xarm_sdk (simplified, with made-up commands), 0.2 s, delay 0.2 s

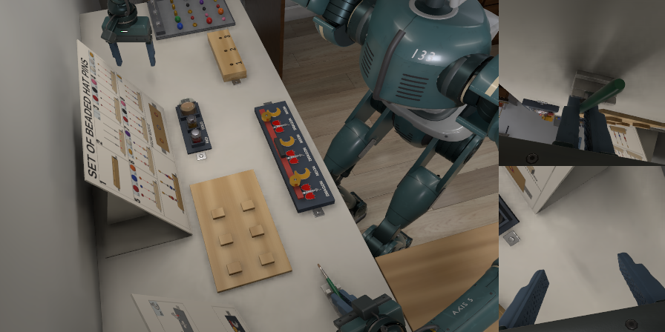R 523 -518 120, 1 0 -100, 76 -65 1, 80. L 536 271 19, -17 -78 -60, 98 -21 0, 7. Base. Camera 860 433 843, -37 -51 -78, -78 62 -3
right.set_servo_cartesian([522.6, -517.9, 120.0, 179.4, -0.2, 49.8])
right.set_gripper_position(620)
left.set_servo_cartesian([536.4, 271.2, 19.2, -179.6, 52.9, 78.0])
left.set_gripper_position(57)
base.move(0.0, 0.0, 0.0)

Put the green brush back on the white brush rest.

right.set_servo_cartesian([522.6, -517.9, 119.9, 179.4, -0.2, 49.8])
left.set_servo_cartesian([536.6, 271.1, 19.2, -179.5, 52.8, 78.1])
left.set_gripper_position(175)
base.move(-0.1, -0.1, 0.0)
